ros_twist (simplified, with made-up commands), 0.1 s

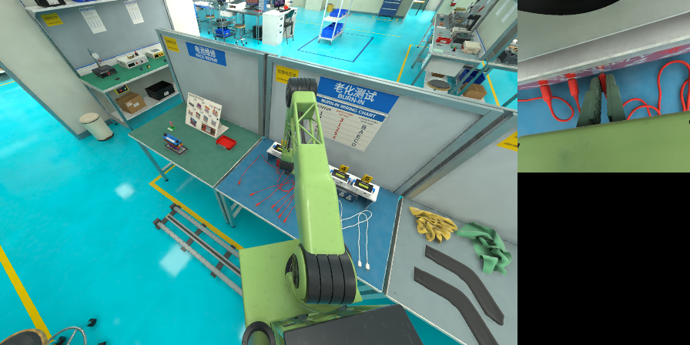R 787 -207 27, 36 -33 -87, -68 -73 0, 10. Base. Head -10 52. Camera 14 182 1088, 61 -11 -79, -17 -99 0

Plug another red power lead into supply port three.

twist: {linear: {x: 0.012, y: -0.015, z: 0.000}, angular: {x: -0.01, y: -0.02, z: 0.01}}
gripper: {position: 0.000}
cmd_vel: {linear: {x: 0.000, y: 0.000}, angular: {z: 0.00}}
head: {pan: 0.00, tilt: 0.00}
